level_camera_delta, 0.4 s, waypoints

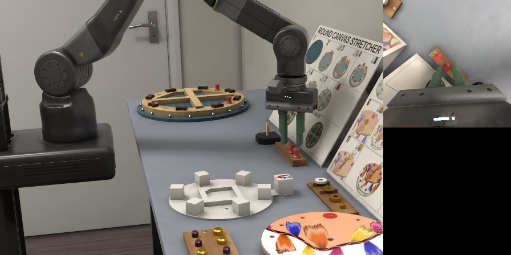R 213 440 1421, 0 100 0, -89 0 46, 26. Base. Camera 488, -1 27 96, 100 5 0

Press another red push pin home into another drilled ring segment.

R500510500 B500500500
